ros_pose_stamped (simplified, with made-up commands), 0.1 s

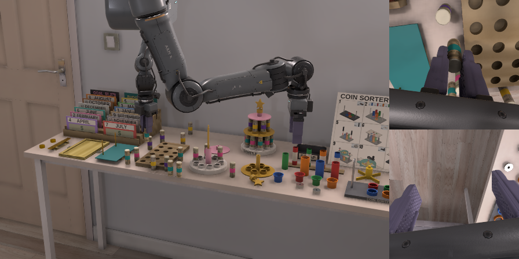R 483 -87 287, 0 0 -100, 0 100 0, 94. L -93 431 112, 0 0 -100, 83 -56 0, 19. Base. Camera 309 -1626 824, -9 94 -32, 100 9 -1
right_pose: {position: {x: 0.4832, y: -0.0869, z: 0.2867}, orientation: {x: 0.000, y: 1.000, z: 0.000, w: 0.000}}
right_gripper: {position: 0.0940}
left_pose: {position: {x: -0.0932, y: 0.4312, z: 0.1119}, orientation: {x: 0.884, y: 0.467, z: 0.000, w: 0.000}}
left_gripper: {position: 0.0191}
base: {forward: 0.0000, left: 0.0000, turn_left: 0.000}

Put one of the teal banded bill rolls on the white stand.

right_pose: {position: {x: 0.4831, y: -0.0870, z: 0.2867}, orientation: {x: 0.000, y: 1.000, z: 0.000, w: 0.000}}
left_pose: {position: {x: -0.0646, y: 0.4100, z: 0.1370}, orientation: {x: 0.842, y: 0.539, z: 0.003, w: 0.004}}
left_gripper: {position: 0.0172}
base: {forward: -0.0001, left: 0.0000, turn_left: 0.000}
